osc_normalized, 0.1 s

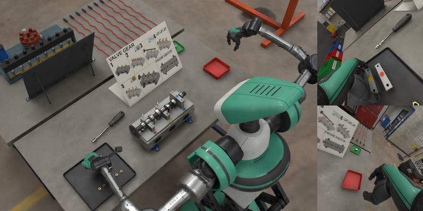R 472 -400 252, -1 0 -100, 97 -26 -1, 22, tips 15 21 124, 16 72 125, 6 44 74, -10 40 66, -21 39 60. L 468 490 32, 0 -1 -100, -100 -6 0, 54, tips 15 0 124, 15 -94 126, 6 -46 62, -11 -43 56, -22 -41 51. Base. Camera -257 697 1404, 47 -38 -80, -65 -76 -2

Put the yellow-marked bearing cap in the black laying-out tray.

[0.000, 0.000, 0.000, 0.000, 0.000, 0.000, 0.54, 0.000, 0.000, 0.000, 0.000, 0.000, 0.000, 0.000, 0.000, 0.000, 0.000, 0.000, 0.000, 0.000, 0.000, 0.000, 0.001, 0.000, -0.012, 0.000, 0.000, 0.000, 0.18, 0.000, 0.000, 0.000, 0.000, 0.000, 0.000, 0.000, 0.000, 0.000, 0.000, 0.000, 0.000, 0.000, 0.000, 0.000, 0.000, 0.000, 0.000]
